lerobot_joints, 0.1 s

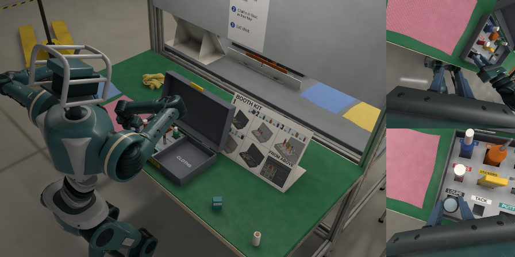R joints 94 -7 -112 96 -114 65 92, 394 133 875, 37 15 -92, 35 -94 -1, 35. L joints 125 95 -123 119 -68 78 -148, 342 337 984, 7 -47 -88, 14 -87 47, 30. Torso joints 391. Base. Camera -535 -973 2094, 60 47 -65, 63 -78 1
{"right_j1.pos": 94.1, "right_j2.pos": -6.9, "right_j3.pos": -111.7, "right_j4.pos": 96.2, "right_j5.pos": -113.7, "right_j6.pos": 65.4, "right_j7.pos": 91.7, "right_grip.pos": 32, "left_j1.pos": 125.4, "left_j2.pos": 95.5, "left_j3.pos": -123.0, "left_j4.pos": 118.9, "left_j5.pos": -67.9, "left_j6.pos": 78.4, "left_j7.pos": -148.1, "left_grip.pos": 27, "t1.pos": 390.8, "forward.pos": 0.0, "left.pos": 0.0, "turn_left.pos": 0.0}

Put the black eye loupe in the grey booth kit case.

{"right_j1.pos": 93.8, "right_j2.pos": -6.9, "right_j3.pos": -112.0, "right_j4.pos": 96.1, "right_j5.pos": -114.1, "right_j6.pos": 65.2, "right_j7.pos": 91.9, "right_grip.pos": 28, "left_j1.pos": 125.5, "left_j2.pos": 95.5, "left_j3.pos": -123.0, "left_j4.pos": 118.9, "left_j5.pos": -67.9, "left_j6.pos": 78.4, "left_j7.pos": -148.1, "left_grip.pos": 27, "t1.pos": 390.8, "forward.pos": -0.1, "left.pos": -0.1, "turn_left.pos": 0.0}
